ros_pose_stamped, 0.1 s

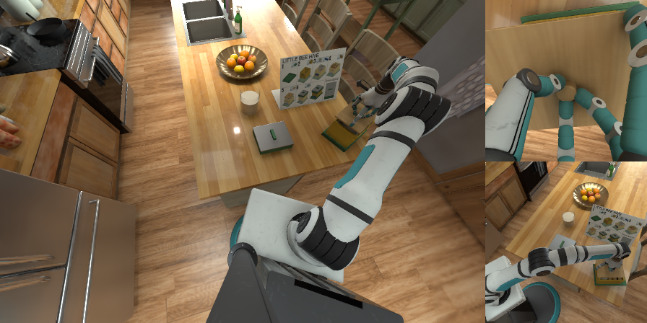R 738 -215 195, 0 0 -100, -6 -100 0, 17, tips 0 -15 146, 89 -29 145, 10 14 146, -10 14 146, -89 -29 145. Base. Camera 2 202 860, 40 12 -91, 29 -96 0
pose: {position: {x: 0.7376, y: -0.2149, z: 0.1950}, orientation: {x: -0.999, y: 0.032, z: -0.002, w: 0.002}}
gripper: {position: 0.0172}
thumb: {thumb_x: 0.0000, thumb_y: -0.0148, thumb_z: 0.1461}
index: {index_x: 0.0889, index_y: -0.0291, index_z: 0.1451}
middle: {middle_x: 0.0103, middle_y: 0.0140, middle_z: 0.1462}
ring: {ring_x: -0.0104, ring_y: 0.0142, ring_z: 0.1462}
little: {little_x: -0.0891, little_y: -0.0289, little_z: 0.1450}
base: {forward: 0.0000, left: 0.0000, turn_left: 0.000}

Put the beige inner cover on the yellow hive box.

pose: {position: {x: 0.7423, y: -0.2334, z: 0.1748}, orientation: {x: -0.999, y: 0.037, z: -0.002, w: -0.002}}
gripper: {position: 0.0025}
thumb: {thumb_x: 0.0000, thumb_y: 0.0131, thumb_z: 0.1262}
index: {index_x: 0.0888, index_y: -0.0291, index_z: 0.1452}
middle: {middle_x: -0.0041, middle_y: -0.0068, middle_z: 0.1294}
ring: {ring_x: 0.0026, ring_y: -0.0078, ring_z: 0.1302}
little: {little_x: -0.0892, little_y: -0.0290, little_z: 0.1449}
base: {forward: -0.0002, left: 0.0000, turn_left: 0.000}
